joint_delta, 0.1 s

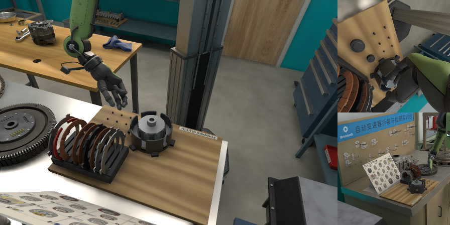R joints -64 54 60 55 -85, 75 -534 152, 92 -11 -38, -18 73 -66, 28, tips 15 23 125, 24 65 126, 6 67 126, -10 40 66. Torso joints 926. Base. Camera 606 -745 617, -58 48 -66, 59 81 7

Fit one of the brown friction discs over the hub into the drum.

R500528484519668484t500510500i500495500m500491500r500500500 B500500500
